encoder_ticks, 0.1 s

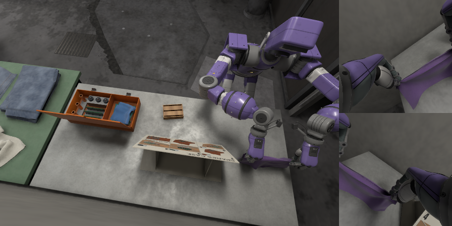R joints 130 29 -77 88 -122 82 -124, 663 -76 114, 9 0 -100, 100 2 9, 0, tips 15 38 124, 24 47 125, 6 49 125, -10 43 56. L joints 133 36 -81 91 61 -80 57, 659 122 114, 9 1 -100, -100 -3 -9, 0, tips 15 -40 125, 24 -50 125, 6 -47 125, -10 -43 56. Torso joints 274. Base. Camera 933 -424 955, -46 -7 -89, -17 98 1
3530,2377,1173,3048,659,2981,641,0,15,38,124,24,47,125,6,49,125,-10,43,56,3560,2453,1130,3086,2738,1136,2698,0,15,-40,125,24,-50,125,6,-47,125,-10,-43,56,274,0,0,2048

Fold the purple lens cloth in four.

3511,2411,1166,3129,627,2981,690,0,19,72,107,17,31,116,4,33,115,-10,43,55,3541,2487,1127,3168,2703,1135,2749,0,20,-76,106,19,-33,117,3,-31,115,-10,-42,56,274,0,0,2048
